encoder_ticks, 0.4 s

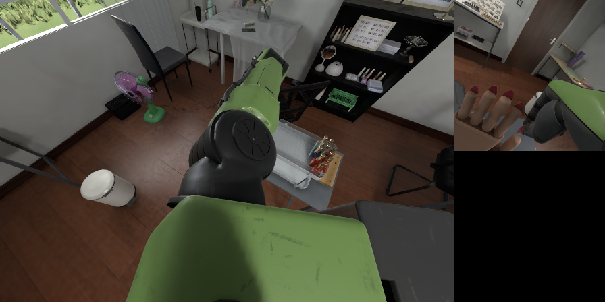R joints -61 74 41 78 42, 114 -625 938, 10 10 -99, 77 62 14, 0, tips 14 42 124, 17 53 125, 6 45 63, -10 43 56. Torso joints 818. Base. Head -82 60. Camera 59 -66 1556, 7 -49 -87, -99 -14 0
1356,2887,2509,2933,2532,0,14,42,124,17,53,125,6,45,63,-10,43,56,818,0,0,2048,1118,2736

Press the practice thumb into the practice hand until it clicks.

1369,2870,2512,2917,2514,0,17,63,114,21,31,115,6,45,63,-10,42,56,818,0,0,2048,1119,2736
